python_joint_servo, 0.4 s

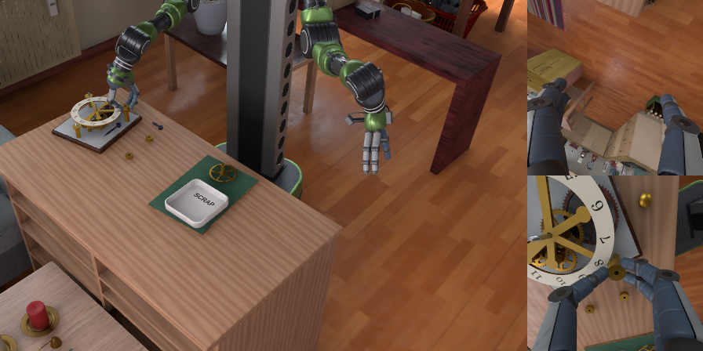R joints -7 -6 102 -21 -62 -147, 483 -207 884, -2 0 -100, -93 38 2, 16, tips 0 -17 144, 12 15 146, -12 17 146. L joints 41 35 73 -29 -110 -44, 532 686 1057, 33 34 -88, -94 6 -33, 126, tips 0 75 145, 12 -74 147, -12 -74 147. Torso joints 746. Base. Camera 1766 919 2073, -68 -31 -67, -45 89 4
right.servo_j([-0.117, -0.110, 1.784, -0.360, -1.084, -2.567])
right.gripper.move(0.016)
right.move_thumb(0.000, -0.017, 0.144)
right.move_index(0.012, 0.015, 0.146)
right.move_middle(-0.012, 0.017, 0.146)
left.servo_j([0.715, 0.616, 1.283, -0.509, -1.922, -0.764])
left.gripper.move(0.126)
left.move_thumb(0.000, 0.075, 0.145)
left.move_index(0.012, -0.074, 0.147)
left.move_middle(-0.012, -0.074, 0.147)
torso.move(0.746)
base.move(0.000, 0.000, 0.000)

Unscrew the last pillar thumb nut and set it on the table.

right.servo_j([-0.128, -0.111, 1.785, -0.404, -1.098, -2.493])
right.gripper.move(0.021)
right.move_thumb(0.000, -0.020, 0.144)
right.move_index(0.012, 0.019, 0.146)
right.move_middle(-0.012, 0.021, 0.146)
left.servo_j([0.715, 0.616, 1.281, -0.509, -1.922, -0.763])
